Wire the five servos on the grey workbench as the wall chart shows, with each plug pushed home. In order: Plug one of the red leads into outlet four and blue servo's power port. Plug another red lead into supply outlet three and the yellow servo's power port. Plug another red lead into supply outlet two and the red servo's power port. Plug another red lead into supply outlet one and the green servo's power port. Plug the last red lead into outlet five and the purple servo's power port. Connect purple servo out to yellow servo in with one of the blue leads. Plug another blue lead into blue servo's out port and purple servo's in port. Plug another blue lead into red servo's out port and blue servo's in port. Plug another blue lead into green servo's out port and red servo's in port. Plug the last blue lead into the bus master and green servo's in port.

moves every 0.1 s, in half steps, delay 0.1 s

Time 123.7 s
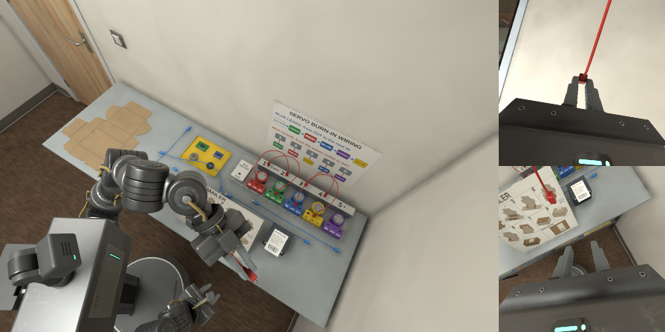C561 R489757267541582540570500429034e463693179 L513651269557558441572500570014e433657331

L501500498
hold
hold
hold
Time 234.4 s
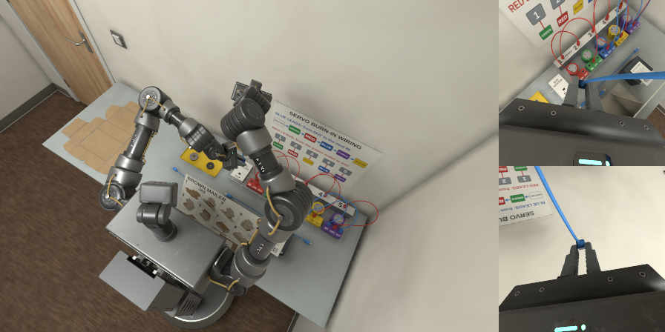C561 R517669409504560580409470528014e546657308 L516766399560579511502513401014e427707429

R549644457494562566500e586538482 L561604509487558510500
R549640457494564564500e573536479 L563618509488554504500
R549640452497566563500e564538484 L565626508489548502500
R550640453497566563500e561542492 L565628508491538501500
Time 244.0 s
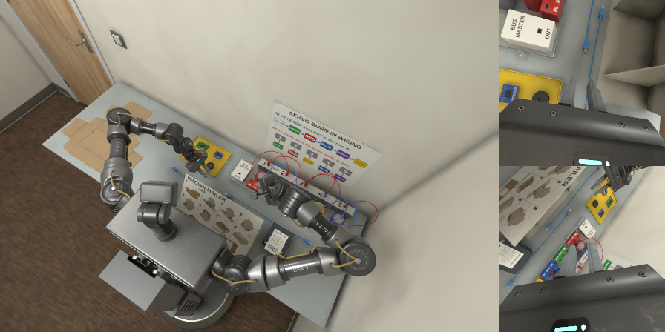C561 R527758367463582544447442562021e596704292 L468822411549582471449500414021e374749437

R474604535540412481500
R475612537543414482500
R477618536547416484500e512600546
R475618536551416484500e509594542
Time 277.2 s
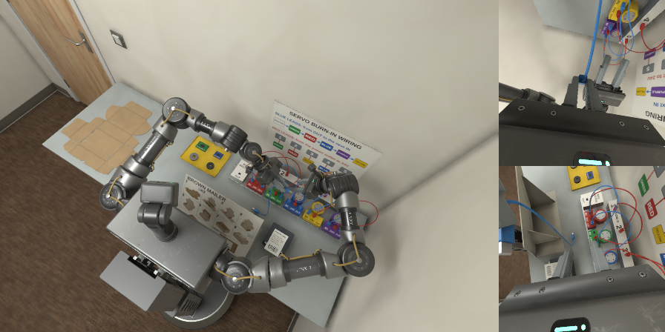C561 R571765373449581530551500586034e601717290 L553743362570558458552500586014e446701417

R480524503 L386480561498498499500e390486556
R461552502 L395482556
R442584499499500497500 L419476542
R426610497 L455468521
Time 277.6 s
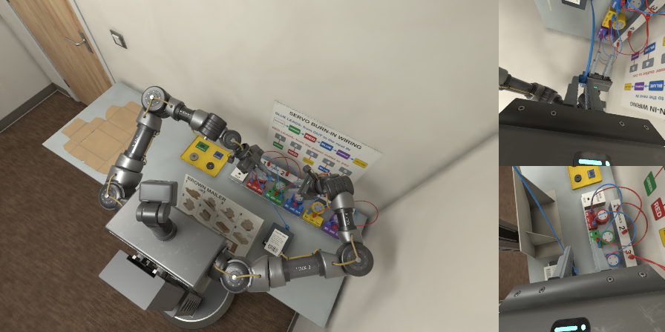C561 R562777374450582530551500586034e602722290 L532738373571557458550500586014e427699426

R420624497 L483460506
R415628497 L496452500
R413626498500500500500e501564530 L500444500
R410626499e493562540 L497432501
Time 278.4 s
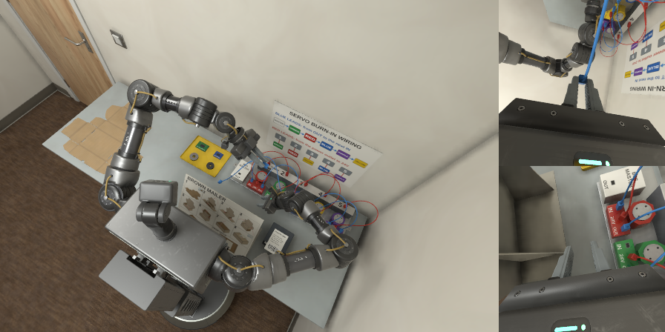C561 R534818373450582529551500586034e601747302 L531716373571557458551500586014e422687421

L500484500
R496506500499500497500
R500500500
hold
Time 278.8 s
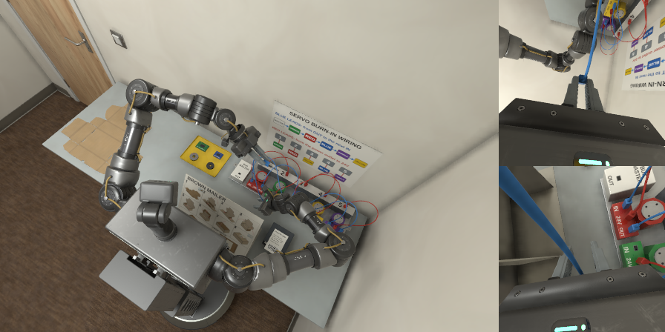C561 R532821373451582529551500586034e600748303 L531714374571557458551500586014e421686421

hold
hold
hold
hold
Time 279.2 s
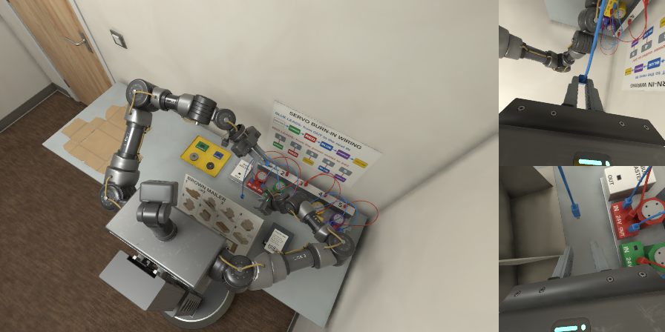C561 R532821373451582529551500586034e600748303 L531715373571557458551500586014e421686421

R500500500
hold
hold
hold
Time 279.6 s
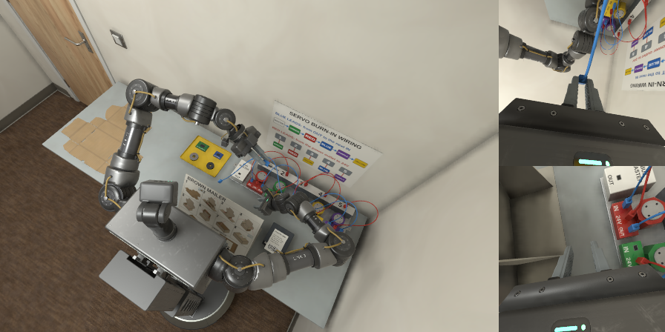C561 R532821373451582529551500586034e600748303 L531714374571557458551500586014e421686421

hold
hold
hold
hold
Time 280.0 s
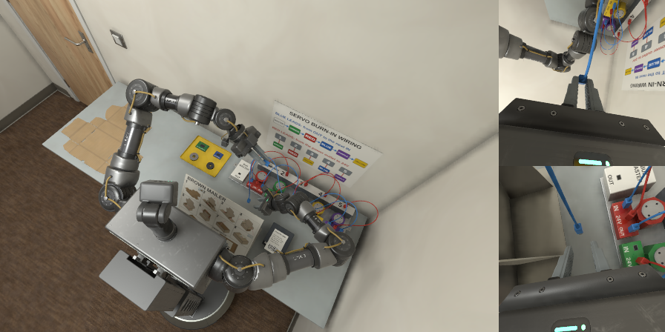C561 R532821373451582529551500586034e600748303 L531714374571557458551500586014e421686421

hold
hold
hold
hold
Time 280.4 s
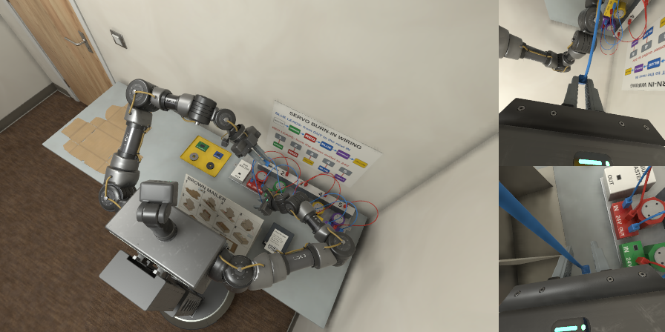C561 R532821373451582529551500586034e600748303 L531714374571557458551500586014e421686421

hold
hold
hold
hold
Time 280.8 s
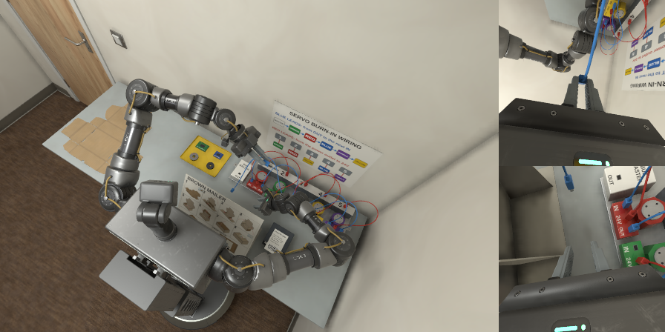C561 R532821373451582529551500586034e600748303 L531715374571557458551500586014e421686421

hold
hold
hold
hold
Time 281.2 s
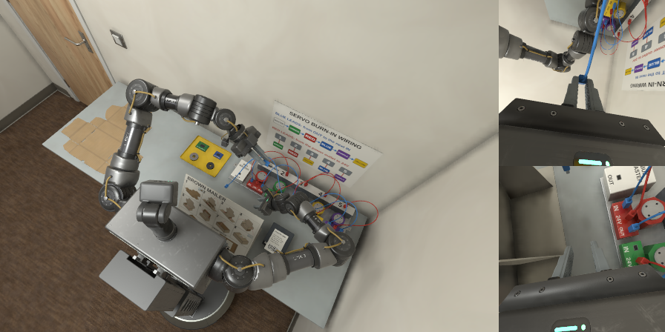C561 R532821373451582529551500586034e600748303 L531714374571557458551500586014e421686421

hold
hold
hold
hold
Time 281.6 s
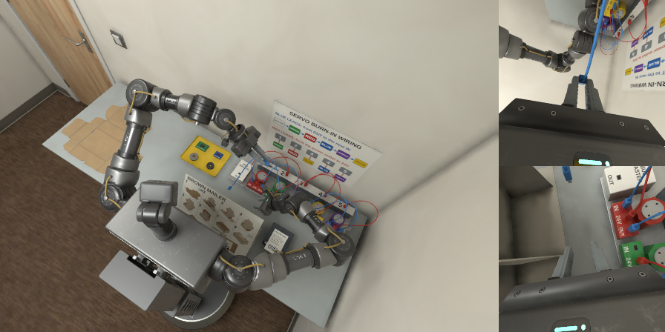C561 R532821373451582529551500586034e600748303 L531714374571557458551500586014e421686421

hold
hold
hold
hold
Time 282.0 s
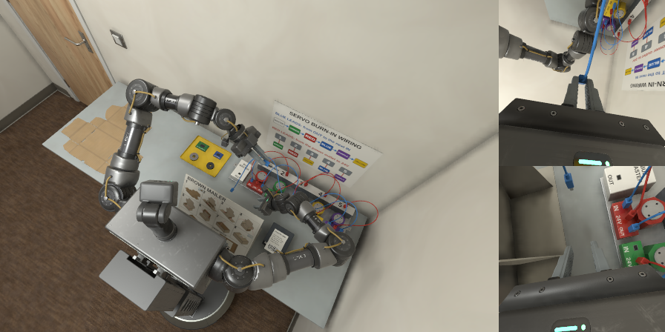C561 R532821373451582529551500586034e600748303 L531714374571557458551500586014e421686421

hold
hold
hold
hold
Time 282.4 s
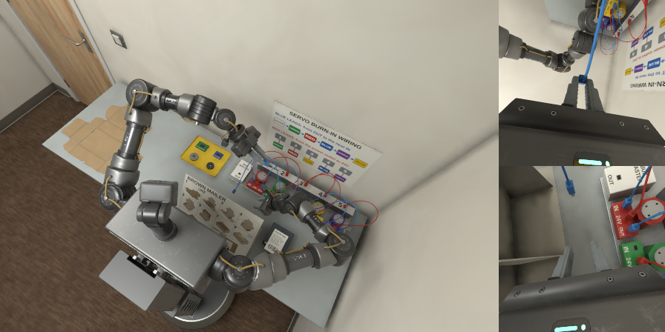C561 R532821373451582529551500586034e600748303 L531714374571557458551500586014e421686421

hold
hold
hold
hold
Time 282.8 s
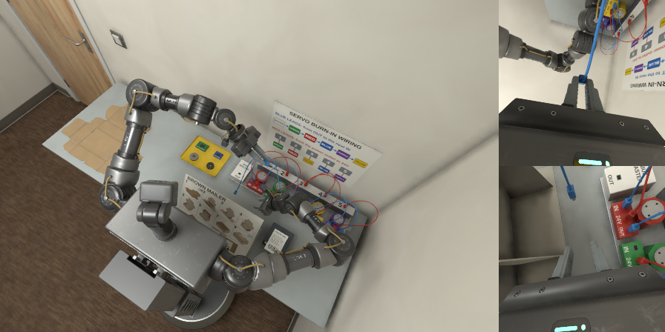C561 R532821373451582529551500586034e600748303 L531714374571557458551500586014e421686421

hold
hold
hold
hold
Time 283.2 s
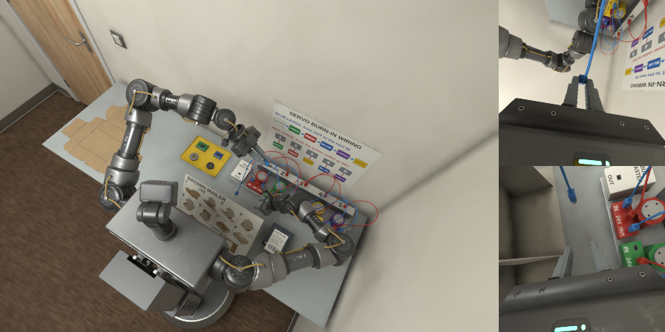C561 R532821373451582529551500586034e600748303 L531714374571557458551500586014e421686421

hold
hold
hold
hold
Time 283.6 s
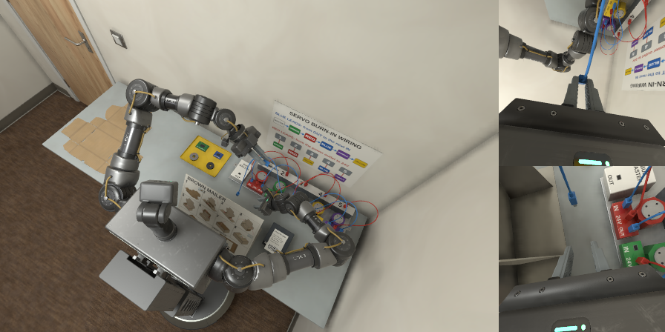C561 R532821373451582529551500586034e600748303 L531714374571557458551500586014e421686421

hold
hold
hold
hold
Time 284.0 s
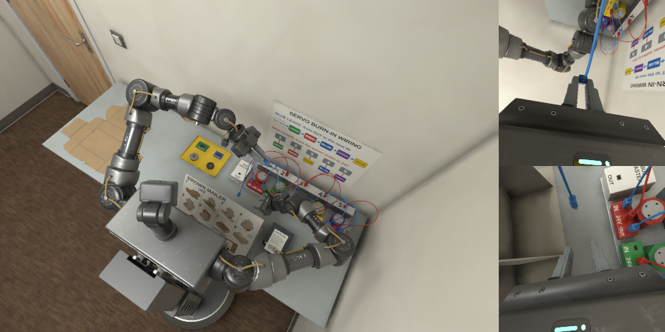C561 R532821373451582529551500586034e600748303 L531714374571557458551500586014e421686421

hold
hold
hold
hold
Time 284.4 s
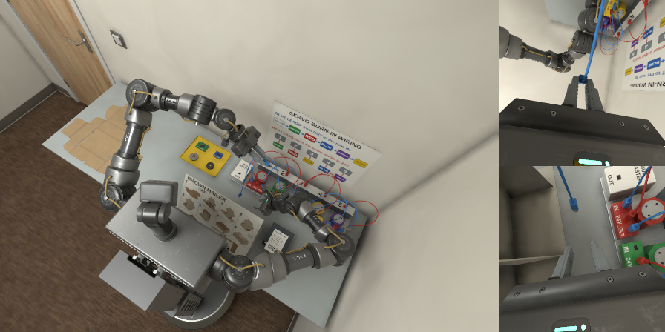C561 R532821373451582529551500586034e600748303 L531714374571557458551500586014e421686421

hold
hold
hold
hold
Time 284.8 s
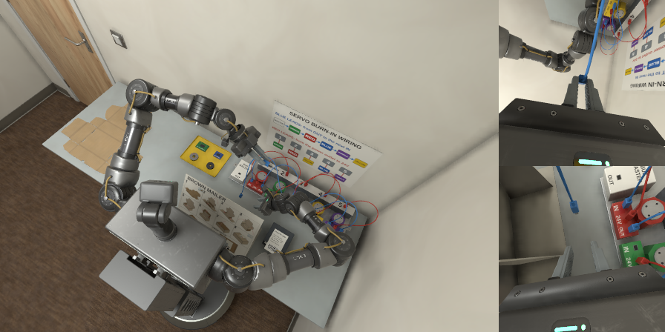C561 R532821373451582529551500586034e600748303 L531714374571557458551500586014e421686421

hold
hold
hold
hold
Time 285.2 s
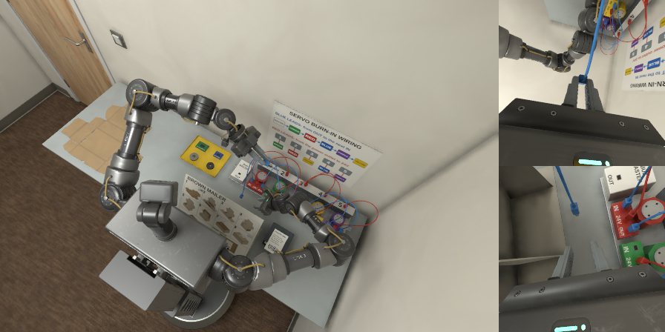C561 R532821373451582529551500586034e600748303 L531714374571557458551500586014e421686421

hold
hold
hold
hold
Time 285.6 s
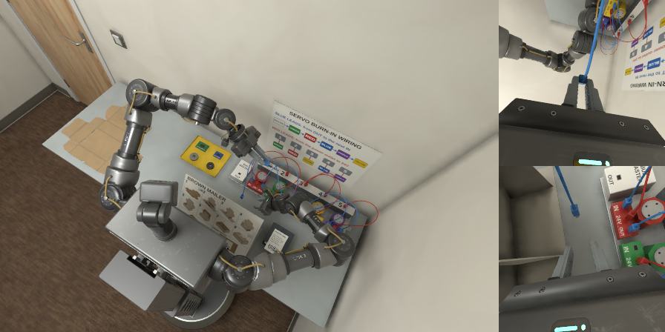C561 R532821373451582529551500586034e600748303 L531714374571557458551500586014e421686421

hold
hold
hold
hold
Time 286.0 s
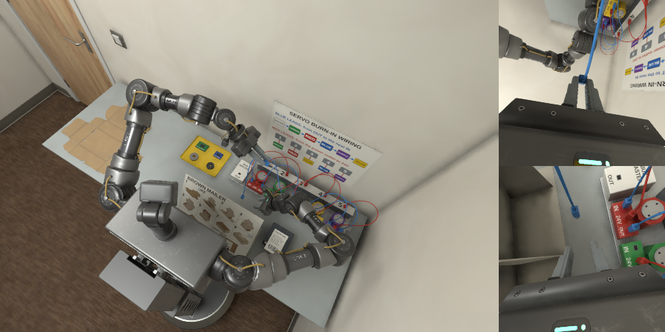C561 R532821373451582529551500586034e600748303 L531714374571557458551500586014e421686421

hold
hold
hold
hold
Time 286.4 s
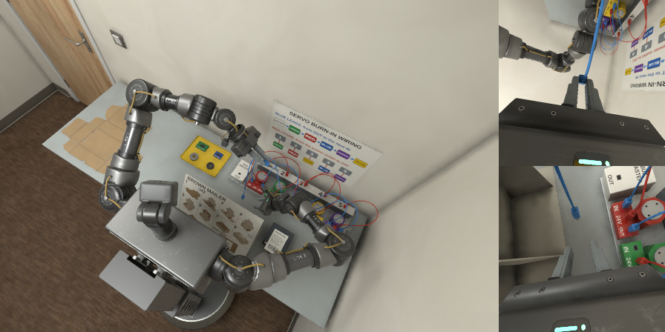C561 R532821373451582529551500586034e600748303 L531714374571557458551500586014e421686421

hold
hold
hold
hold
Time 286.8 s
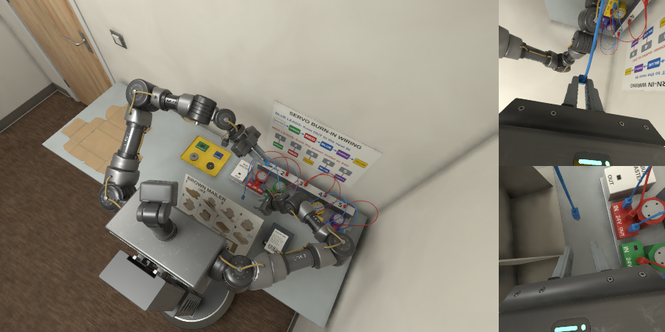C561 R532821373451582529551500586034e600748303 L531714374571557458551500586014e421686421

R492502505
R480506512
R459510523501502503500
R443514531
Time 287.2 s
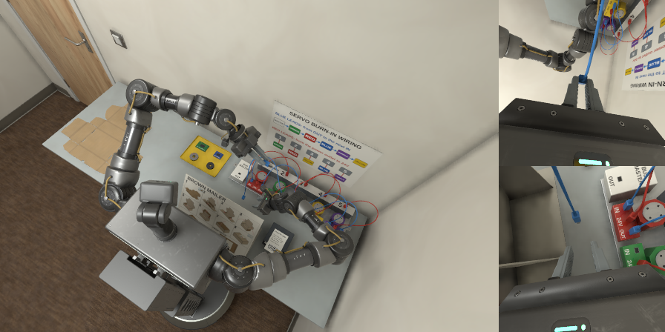C561 R529822375451582529551500586034e599750307 L531714373571557458551500586014e421686421

R434518539
R433518540e469516574
R447514531500502500500
R467508519
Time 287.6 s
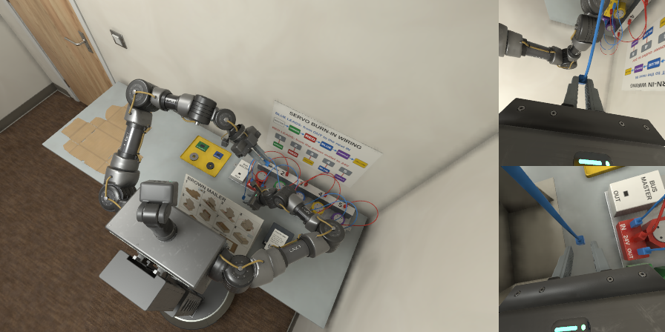C561 R517825382450582530552500586034e594753319 L531715374571557458551500586014e421687420

R486502508
hold
hold
hold
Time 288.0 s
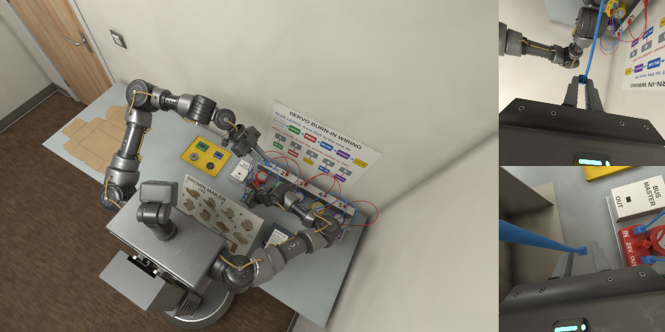C561 R515825383451582530552500585034e593754321 L531714373571557458551500586014e421687420

hold
R503500499
R505498498
R506498496501500498500
R506498496
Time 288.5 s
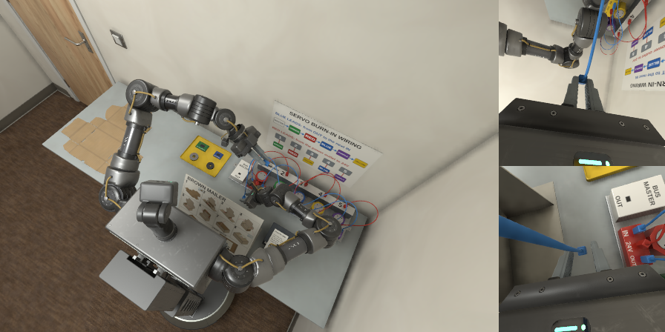C561 R516825383451582530552500585034e593754320 L531714374571557458551500586014e421687420

hold
hold
hold
R500500500500500500466
hold
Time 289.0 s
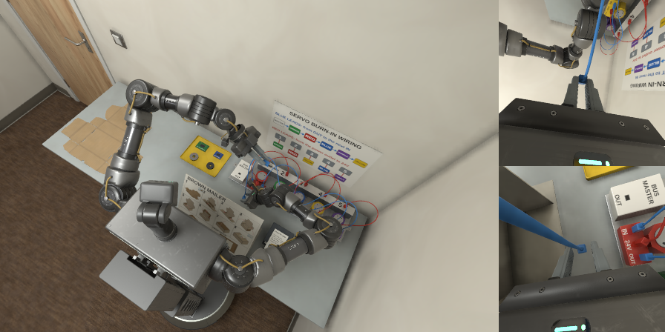C561 R516825382451582530552500585034e594754320 L531714374571557458551500586014e421687420

hold
hold
hold
hold
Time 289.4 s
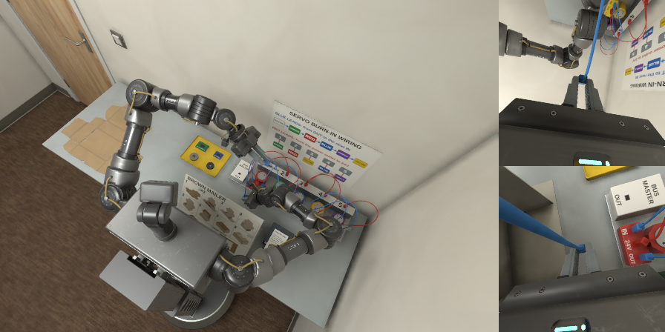C561 R516825382451582530552500585014e594754320 L531714374571557458551500586014e421687420

L497506503497496503500
L494520510487490510500
R509498499 L484544524474476522500
R522494500 L476570540457460533500e485538528
R551490502 L469592552447446544500
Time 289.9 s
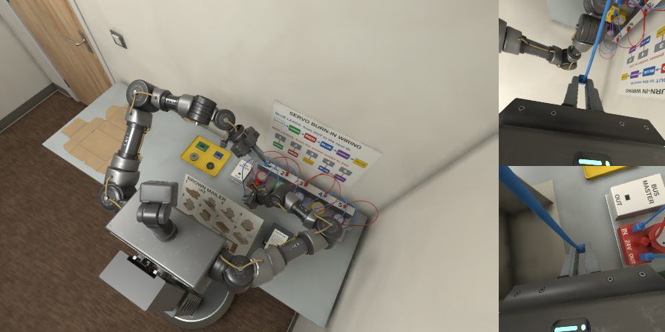C561 R517825382451582530552500585014e594753319 L530720376570559459541514590014e420691424

R582484504 L466604555441440548500
R609482512498498499500 L464608555440438550500
R621484526 L465610557439434551500
R612496548 L464610559440432550500
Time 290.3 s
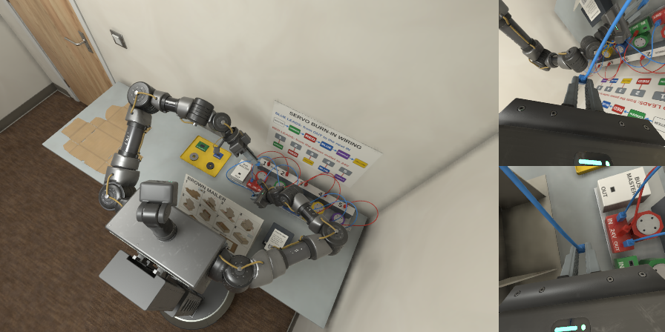C561 R534822384451582530552500586014e598749311 L523740387566564461494556583014e416704431

R597514566e491488533 L465610563440430550500
R571532571499498497500 L463612567440428550500
R544544558 L465610568440426550500e479566522
R521546534 L466610566443424548500e478562519
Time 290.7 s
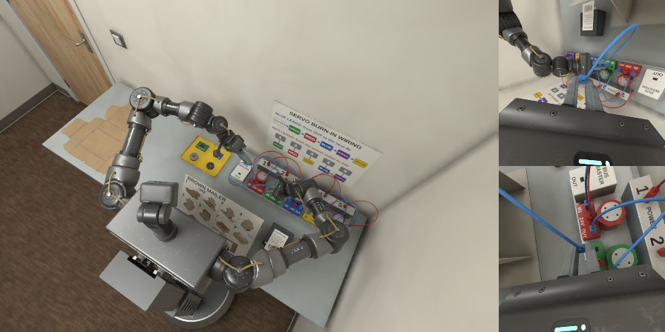C561 R551825396451582528551501586014e595748318 L516761399561570464442571540014e411717436

R508536514 L467610562445422547500e479560515
R501520503 L467608562446422545500
R498508499 L469606563448422544500
L470606566451422543500
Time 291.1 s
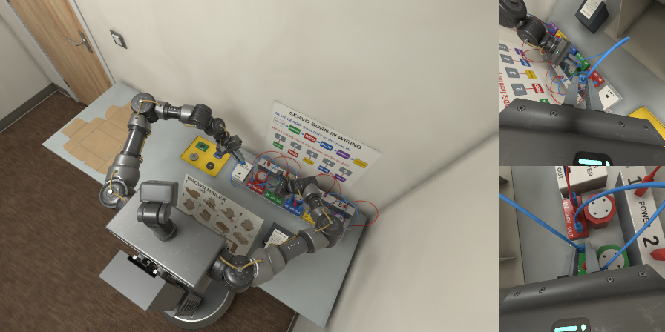C561 R553831398452583528551500586014e594751320 L510782411556575467417552478014e408730439

L474608563454422542500
L483616556457426539500
L497628542462434532500
L512634524471448525500e533578491
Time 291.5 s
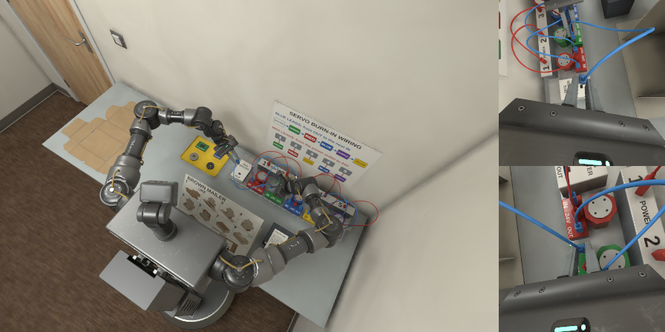C561 R552831399452583528551500586014e594751320 L505804423551580470432516428014e409743439

L521634508483464517500e537574487
L522610498492480510500
L516574493
L508538495500498500500
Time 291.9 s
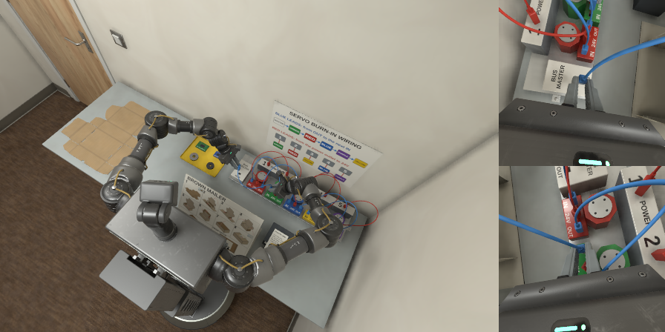C561 R553832399452583528551500586014e594751320 L509829424549582471449500414014e415756437

hold
hold
hold
hold
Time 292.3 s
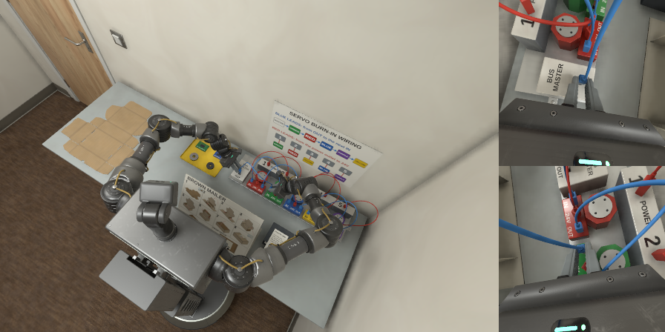C561 R552831399452583528551500586014e594751320 L509831424549582471449500414014e415757437

hold
hold
hold
hold
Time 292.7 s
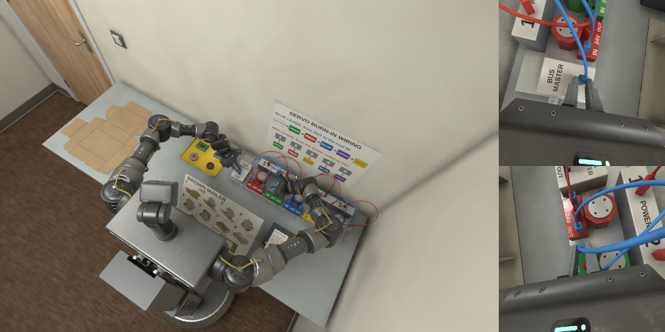C561 R552831399452583528551500586014e594751320 L509830424549582471449500414014e415757437

hold
hold
hold
hold
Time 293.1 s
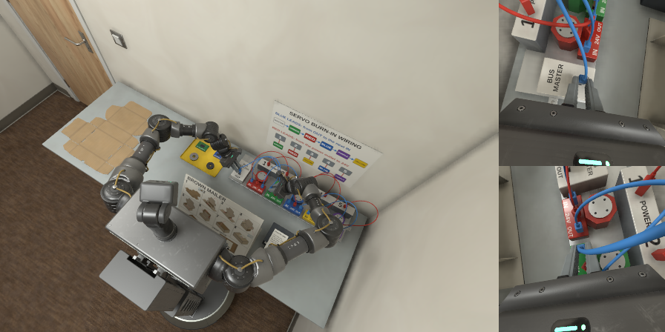C561 R552831399452583528551500586014e594751320 L509830424549582471449500414014e415757437

L500500500
R500502500 L500502500498500499500
R500506500499500497500 L499504502497500497500
R500510500 L499506502498500495500
R500512500 L499510502
R500512500 L500512500
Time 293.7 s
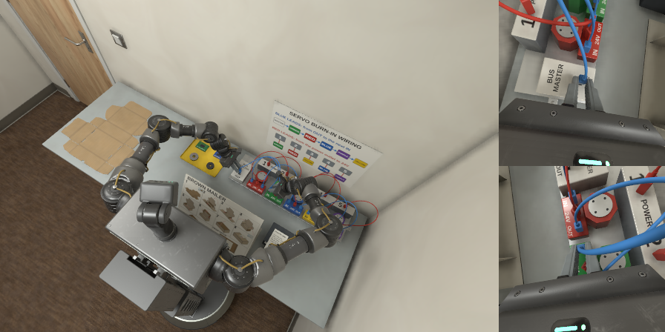C561 R552833399453583528551500586014e593751321 L509831424551581470449500414014e414758436

R500512500 L500512500
R500512500 L500512500
R498516499 L500514500
R498522499 L500516500
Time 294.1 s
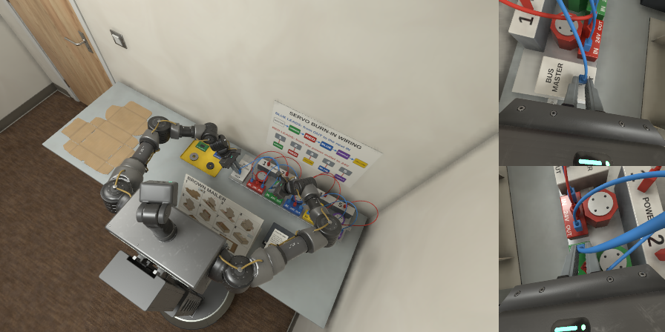C561 R553834398453583528551500586014e593752321 L509833424551580470449501414014e415760436

R497520501 L502518501
R497520501 L502518501
R497522501 L502520501
R497526501 L502524501
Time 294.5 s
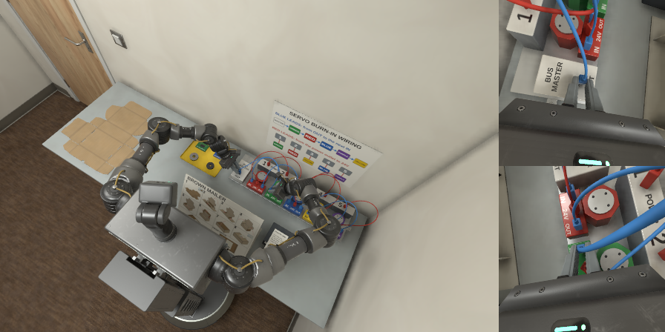C561 R553836398453583529551499586014e593753321 L509834424552580470449501414014e415761436

R497530501 L502528501
R497528501 L502528501
hold
R499522502
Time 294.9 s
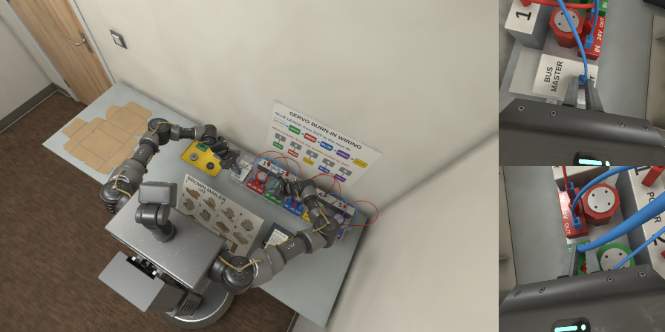C561 R553837398453583529551499586014e593754322 L509836424552580470449501414014e415762436

R499518502 L502516501
R499514502 L502510501
R497508501 L500506500
R498504499 L500502500
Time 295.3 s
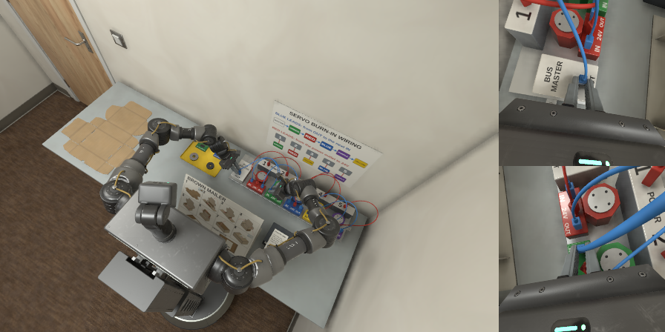C561 R553837398453583529551499586014e593754322 L509836424552580470449501414014e415762436

R498500499 L500498500
R498498499 L500494500
hold
hold
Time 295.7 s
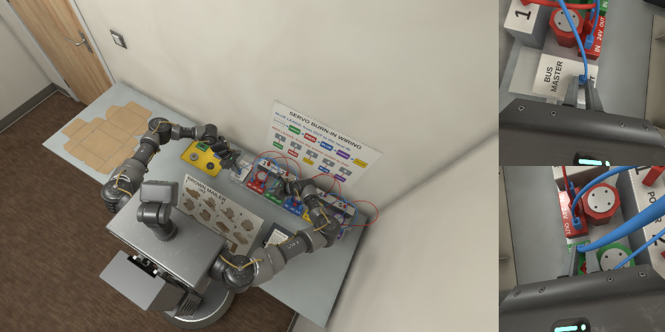C561 R553837399453584528551500586014e593754321 L509836424551581470449500414014e415761436

R498496499
hold
hold
L498498499500500500500
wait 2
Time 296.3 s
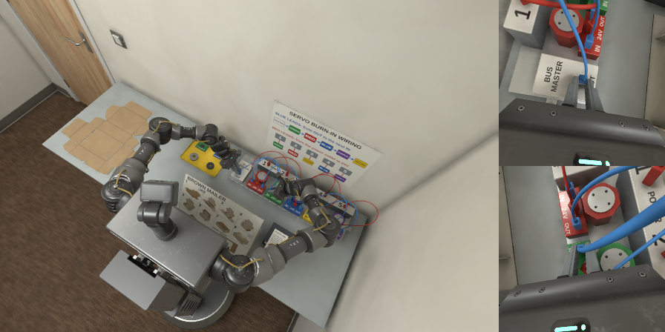C561 R553837399453584528551500586014e593754321 L509836424550581470449500414014e415761436

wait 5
R498496499500502500510 L498498499500500500510
R498496499500502500507 L498498499500500500507
hold
R501502498
